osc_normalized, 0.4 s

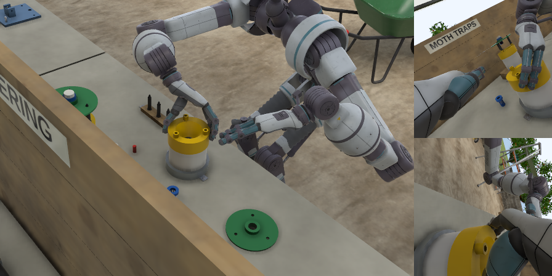R 702 302 140, 32 48 -82, -83 56 1, 119, tips 21 -23 146, 30 131 152, 6 127 155. L 598 491 175, 40 -6 -91, -90 14 -41, 34, tips 72 -128 92, 37 -174 124, 6 -190 126. Camera 1361 1361 1159, -43 -63 -64, -86 51 8

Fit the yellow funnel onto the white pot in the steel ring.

[0.000, 0.002, -0.044, 0.000, 0.000, 0.000, -0.96, 0.000, 0.000, 0.000, 0.000, 0.000, 0.000, 0.000, 0.000, 0.000, 0.000, 0.000, 0.000, 0.000, 0.000, 0.000, 0.43, 0.000, 0.000, 0.000, 0.000, 0.000, 0.000, 0.000, 0.000, 0.000]
